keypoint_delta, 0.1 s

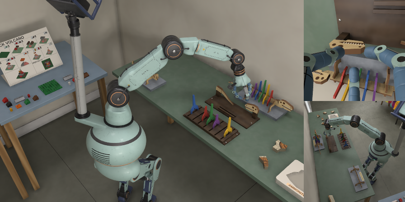R 462 1165 1418, 28 94 -18, -11 21 97, 36, tips 0 -26 147, 22 13 146, -22 13 147. Base. Camera 1282, -3 64 77, 100 5 0

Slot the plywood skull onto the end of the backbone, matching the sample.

R532502478506496493505500501t500500500i500500500m499500500 B500500500
